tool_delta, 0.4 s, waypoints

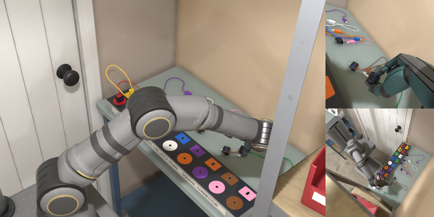R 247 892 868, -21 97 12, 46 -1 89, 11, tips 13 23 104, 14 56 105, 6 37 53. Base. Camera 1838, 1 65 76, 100 -1 0

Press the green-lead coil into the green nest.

R523506337494476490489t501511497i501491498m500500500 B500500500
